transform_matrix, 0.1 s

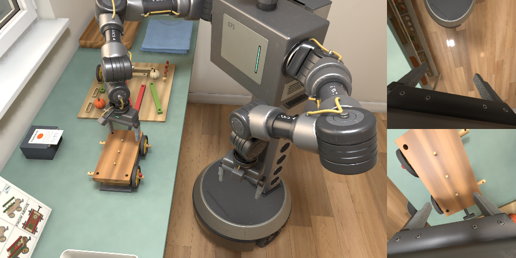R 547 -140 901, 4 -2 -100, 59 -80 5, 100. L 364 297 941, 0 0 -100, -41 91 0, 110. Base. Camera 789 675 1761, -39 -58 -72, -83 56 0
right matrix: 0.804 0.593 0.043 0.547 0.594 -0.804 -0.025 -0.140 0.020 0.045 -0.999 0.901; gripper: 0.100
left matrix: -0.914 -0.406 0.002 0.364 -0.406 0.914 -0.004 0.297 0.000 -0.004 -1.000 0.941; gripper: 0.110
base: 0.000 0.000 0.000

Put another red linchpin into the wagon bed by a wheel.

right matrix: 0.849 0.529 0.005 0.527 0.529 -0.849 -0.003 -0.176 0.003 0.005 -1.000 0.901
left matrix: -0.914 -0.406 0.002 0.364 -0.406 0.914 -0.003 0.298 -0.001 -0.004 -1.000 0.941
